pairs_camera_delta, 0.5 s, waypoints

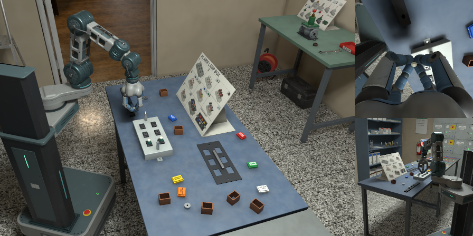R -221 -53 1606, -4 80 60, 69 46 -56, 10, tips 0 -14 157, 15 0 157, 0 15 158, -14 0 156. Base. Camera 1045, 3 -80 -60

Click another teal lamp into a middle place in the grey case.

position x=+84 y=+66 z=-57 rotation rx=-0.5 ry=+11.0 rz=+8.1 grip=-10 thumb thumb_x=+0 thumb_y=+13 thumb_z=-7 index index_x=-20 index_y=+0 index_z=-11 middle middle_x=+0 middle_y=-22 middle_z=-12 ring ring_x=+18 ring_y=+0 ring_z=-10 | base forward=+0 left=+0 turn_left=+0.0
